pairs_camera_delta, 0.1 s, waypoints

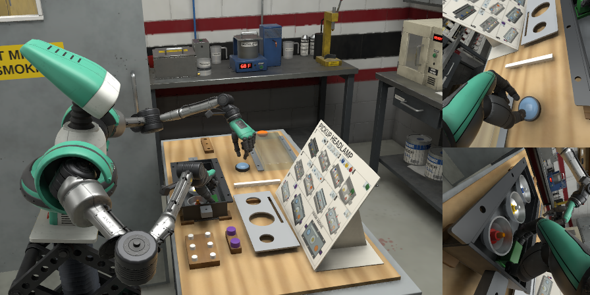R -28 170 1412, 47 74 48, -18 -45 87, 38, tips 14 21 124, 24 74 126, 7 74 125, -10 43 56, -22 41 51. L 80 29 1678, 4 92 39, -64 -28 71, 10, tips 15 -29 125, 15 -64 125, 7 -44 74, -10 -40 66, -21 -39 59. Base. Camera 773, -3 -92 -40

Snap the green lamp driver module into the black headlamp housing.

R: position x=+5 y=+2 z=+5 rotation rx=-4.7 ry=-2.0 rz=+5.1 grip=-14 thumb thumb_x=+4 thumb_y=+27 thumb_z=-8 index index_x=-2 index_y=-16 index_z=-4 middle middle_x=-1 middle_y=-14 middle_z=-4 ring ring_x=+0 ring_y=-1 ring_z=+0 little little_x=+1 little_y=+0 little_z=+1 | L: position x=+0 y=+0 z=-1 rotation rx=+0.1 ry=+0.0 rz=+0.0 grip=+1 thumb thumb_x=+0 thumb_y=+0 thumb_z=-1 index index_x=+0 index_y=+0 index_z=+1 middle middle_x=+0 middle_y=+0 middle_z=+0 ring ring_x=+0 ring_y=+0 ring_z=+0 little little_x=+0 little_y=+0 little_z=+0 | base forward=-1 left=+0 turn_left=+0.0
